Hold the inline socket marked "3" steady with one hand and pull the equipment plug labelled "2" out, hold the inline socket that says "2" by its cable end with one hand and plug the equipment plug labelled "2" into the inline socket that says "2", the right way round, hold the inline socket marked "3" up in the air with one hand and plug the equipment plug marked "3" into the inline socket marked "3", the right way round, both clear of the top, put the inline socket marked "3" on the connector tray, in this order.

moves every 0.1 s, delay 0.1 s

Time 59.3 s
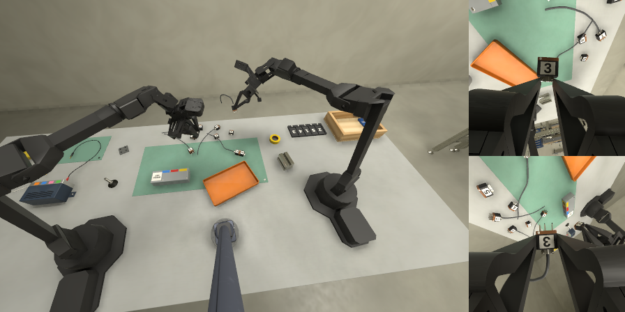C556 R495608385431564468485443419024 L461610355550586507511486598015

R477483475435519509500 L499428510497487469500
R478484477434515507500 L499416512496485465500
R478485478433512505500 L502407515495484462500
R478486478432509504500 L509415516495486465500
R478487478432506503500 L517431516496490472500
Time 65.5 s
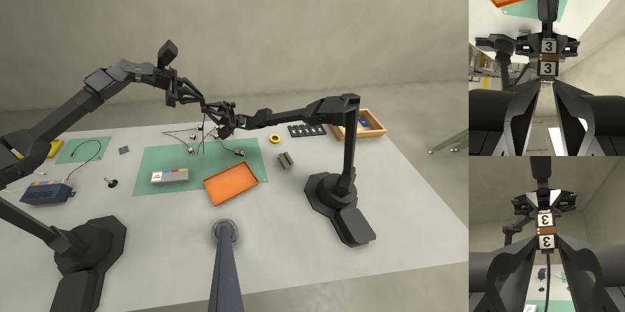C556 R468591363416449480478499597024 L469578365586548515480504598015

R502482498
hold
R503481498
L500485496
L494479494503500498500
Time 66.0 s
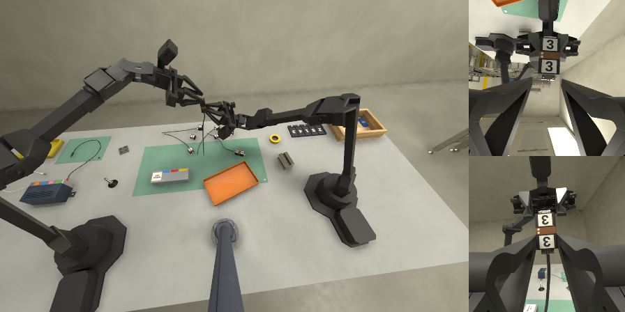C556 R468591363416449480478499597024 L469578365586548516480505598038

L487473492
L476468490504500498500
R503482497 L464462488506498500500
R505483493503496499500 L451460484508496503500
R508487486503491493500 L441464481509494506500
R512495476505484482500 L432472479510491510500
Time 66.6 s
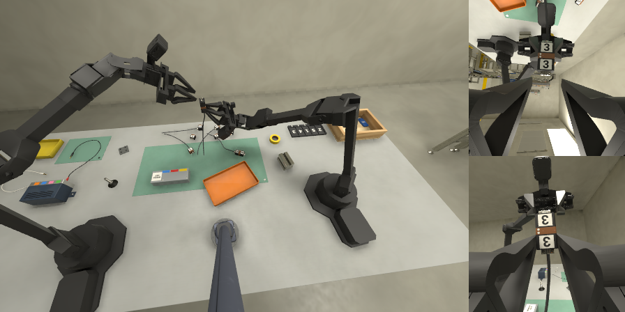C556 R468591362416450480477499597024 L462574364585550517479503598038

R518501467507479472500 L426480478511489513500
R523508460511477463500 L422485478512487516500
R527514458515478456500 L421489478512486517500
R529521457520481453500 L425491479512486517500
R529525458525486452500 L433492480511486515500
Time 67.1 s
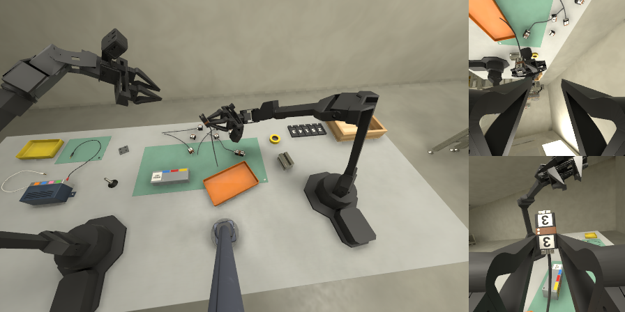C556 R472601350412489453452512587024 L435572359571562533466488593038

R528526459530490454500 L447492482509489512500
R526524460535494457500 L461491485507491509500
R527526463538497463500 L475490488
R526528468539498469500 L486490491
R520534473536498477500
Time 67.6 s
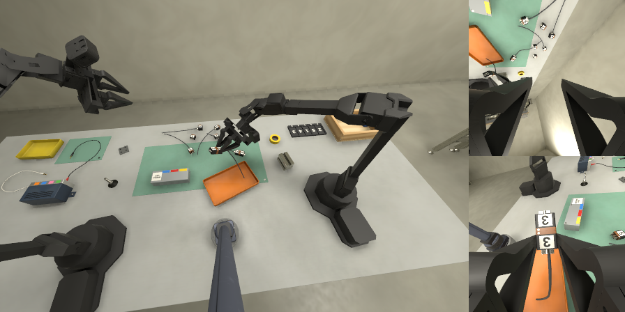C556 R483620334438561450451520585024 L416573355554569548457474587038

R513542476529497483500
R504545480520497491500
R497547483
R492553486506498499500
R489556489
